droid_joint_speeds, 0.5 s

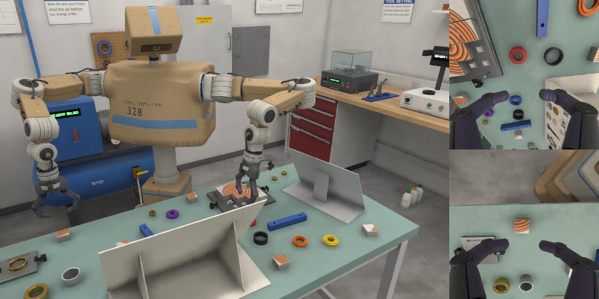R joints 97 15 -116 76 -68 12 24, 450 -193 97, 0 0 -100, -61 79 0, 46, tips 0 -32 130, 0 31 130. L joints 116 83 -123 129 -72 0 -11, 273 402 126, 10 -16 -98, 82 57 -1, 46, tips 0 31 130, 0 -31 131. Torso joints 610. Base. Camera 1182 543 728, -89 -20 -41, -22 98 -1

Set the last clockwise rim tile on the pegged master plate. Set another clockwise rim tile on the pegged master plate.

[0.00, 0.00, 0.00, 0.01, 0.00, 0.00, 0.01, 0.63, 0.000, 0.000, 0.000, 0.000, 0.000, 0.000, -0.28, -0.38, -0.01, -1.38, 0.27, 0.46, -0.92, 0.64, 0.000, 0.000, 0.000, 0.000, 0.000, 0.000, 0.000, 0.000, 0.000, 0.000]
